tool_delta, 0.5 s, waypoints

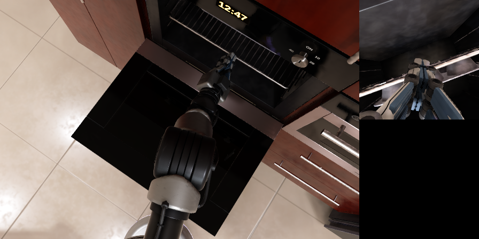R 151 1009 402, 40 38 83, -64 -53 55, 0. Camera 2083, 0 98 20, 100 0 0

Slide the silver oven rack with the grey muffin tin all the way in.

R508468449484505483501
